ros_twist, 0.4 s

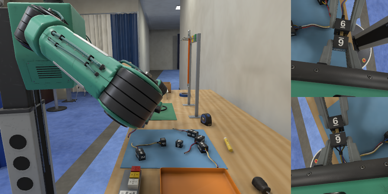R 385 -27 99, 14 67 -73, 84 -47 -26, 29. L 410 21 96, -50 -54 -68, -84 47 25, 27. Base. Camera 293 -905 415, 14 97 -21, 99 -15 -2

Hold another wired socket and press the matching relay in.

right_twist: {linear: {x: 0.003, y: 0.006, z: 0.000}, angular: {x: 0.02, y: -0.01, z: -0.02}}
right_gripper: {position: 0.000}
left_twist: {linear: {x: -0.006, y: -0.011, z: 0.002}, angular: {x: 0.00, y: 0.00, z: 0.00}}
left_gripper: {position: 0.000}
cmd_vel: {linear: {x: 0.000, y: 0.000}, angular: {z: 0.000}}
